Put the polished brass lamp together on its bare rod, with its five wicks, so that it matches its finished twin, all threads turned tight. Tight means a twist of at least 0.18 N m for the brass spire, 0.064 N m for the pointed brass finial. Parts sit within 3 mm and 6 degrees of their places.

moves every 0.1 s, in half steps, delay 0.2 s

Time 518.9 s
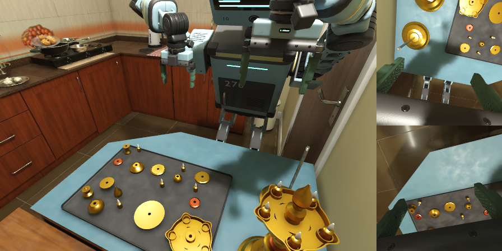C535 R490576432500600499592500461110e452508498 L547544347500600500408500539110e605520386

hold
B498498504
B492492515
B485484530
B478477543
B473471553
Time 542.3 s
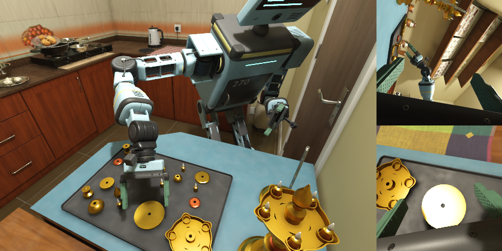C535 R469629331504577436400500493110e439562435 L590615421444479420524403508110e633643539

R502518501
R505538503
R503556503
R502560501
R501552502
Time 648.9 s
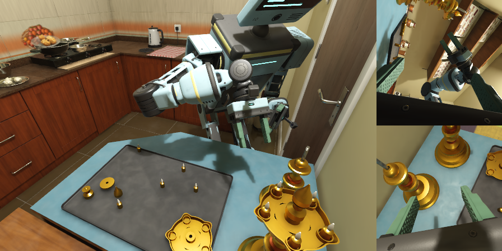C535 R545594357516576437403500475070e460575406 L590615421444479420524403508110e634643539

R394530505502508499500
R394530505500508500500
R396530505500506500500
R396530505500506500500
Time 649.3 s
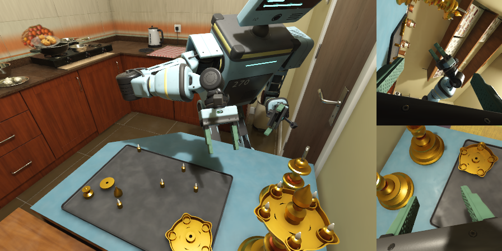C535 R525600357513577437402500480070e446568421 L590615421444479420524403508110e634643539

R393530503500508500500
R393530503500508500500e478448582
R396530505500508500500
R396530505500508500500
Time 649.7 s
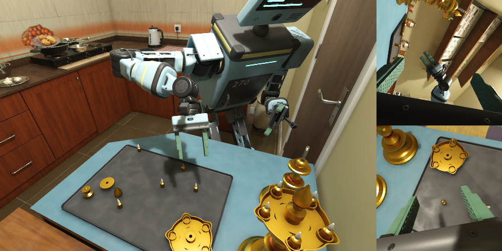C535 R502607358510577436401500485070e437554442 L590615421444479420524403508110e634643539

R393532503500508500500
R395530503500508500500
R393530503500508500500
R393530503500508500500
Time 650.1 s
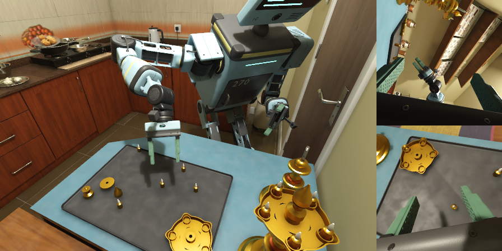C535 R479614359506576436400500491070e435545455 L590615421444479420524403508110e635643539

R396530505500508500500
R396530505500508500500
R395530503500506500500
R399528502500506500500
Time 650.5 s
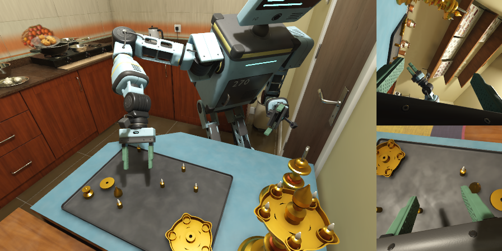C535 R453621360502577436400501497070e436539460 L590615421444479420524403508110e635643539

R405526502501506502500e498508494
R420522502501504502500
R441516503500504500500
R461510502
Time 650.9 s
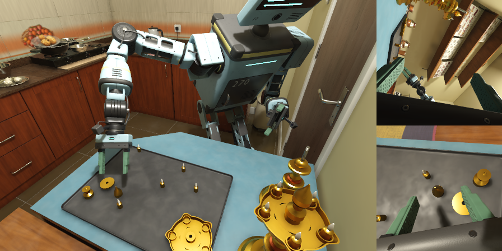C535 R432627360499577436400500501070e436540459 L590615421444479420524403508110e634643539

hold
R496502501
hold
hold
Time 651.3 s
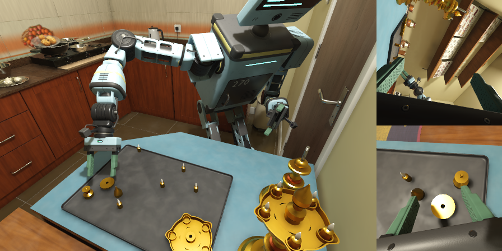C535 R425629361498577436400500503070e435543460 L590615421444479420524403508110e634643539

R502512501
R503528505
R503546505
R501554504
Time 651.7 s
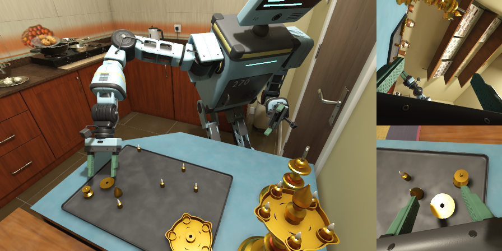C535 R426631361498577436400500503070e435543459 L590615421444479420524403508110e634643539

R502548501
R501534502
R500516500
hold
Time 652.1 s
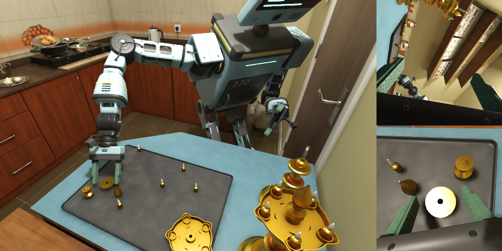C535 R426641362498577436400500503070e435546454 L590615421444479420524403508110e634643539

hold
hold
R500502500500500500460
R502504499500500500460
R502504499500500500460
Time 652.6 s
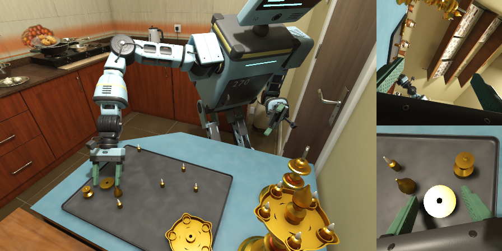C535 R426642362498577436400500503070e435546453 L590615421444479420524403508110e634643539

R502500499500500500460
R500500500500500500490
R500496500498500501490
R500482500498500501490
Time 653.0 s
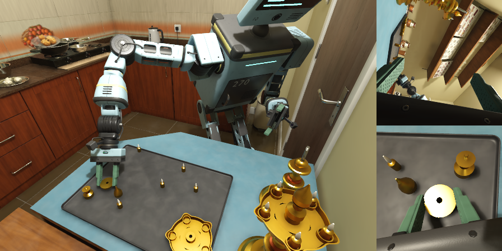C535 R426643362498577436400500503046e435546452 L590615421444479420524403508110e634643539

R500460500
R502432501
R506412500500498500500e499478552
R528410497e503470545
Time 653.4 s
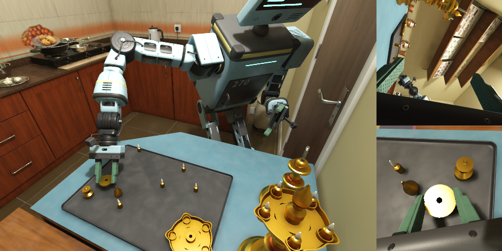C535 R426637362498577436400500503046e436544454 L590615421444479420524403508110e634643539

R554420494499496498500e511458520
R580440489500494500500e518450497
R596458487500494500500e515462488
R604464485500494500500e508484490
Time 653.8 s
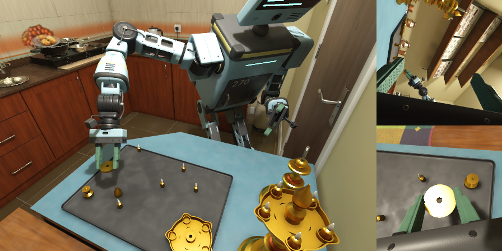C535 R434619361499577436400500501046e437536462 L590615421444479420524403508110e635643539

R604466485500492500500
R604466487499492498500
R606466487499492498500
R604466487500492500500
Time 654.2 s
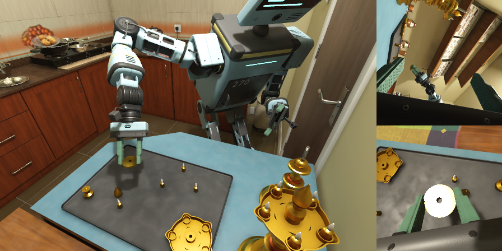C535 R456612358502577436400500496046e439532460 L590615421444479420524403508110e634643539

R604468487500492500500
R604466485500492500500
R602466486500492500500
R602466488500494500500
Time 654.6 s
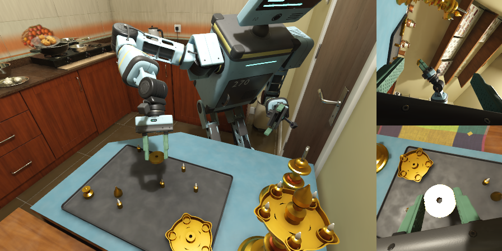C535 R479604355506577436400500490046e438536454 L590615421444479420524403508110e634643539

R602468488500494500500
R604466485500492500500
R604466485499492498500
R602466486499492498500e551628394
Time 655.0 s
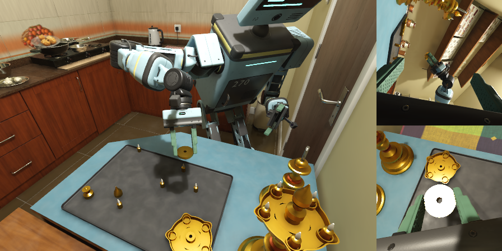C535 R501597352509577437401499486046e438548441 L590615421444479420524403508110e634643539

R599466484500492500500e573614392
R603464483498492501500e592586393
R604468485498494501500e602558401
R604468487500494500500e603534413
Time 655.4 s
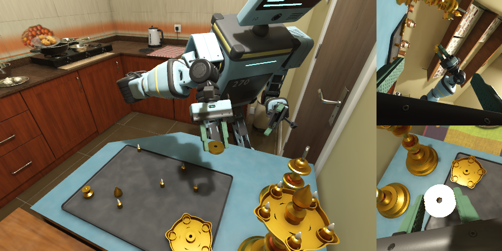C535 R523590349513577438402500480046e449573419 L590615421444479420524403508110e635643539

R602466488500494500500 Le494498502
R602464486498492501500
R604466487500492500500e593482443
R602468486499494498500e585468453
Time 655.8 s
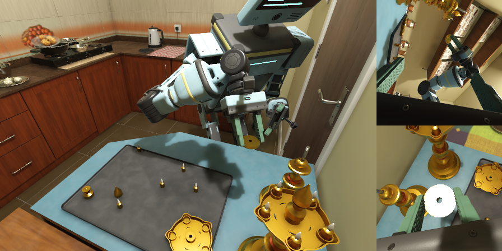C535 R546583346516577438403500475046e471582400 L590615421444479420524403508110e635643539

R600472486499494498500e583470462
R590486489499494498500e578486473
R576500490
R558508491498496501500
